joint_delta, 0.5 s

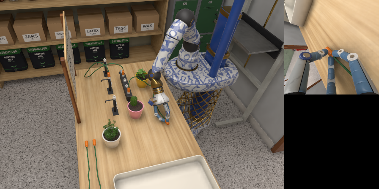R joints -42 35 -9 115 86 43 45, 376 415 21, -9 70 -71, 9 -70 -71, 12, tips 0 -19 146, 10 5 145, -10 4 145. Torso joints 494. Base. Camera 752 1067 953, -23 -66 -71, -96 28 5

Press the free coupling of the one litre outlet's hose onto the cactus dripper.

R493460492498452506562488t500500500i493499497m507499497 B500500500
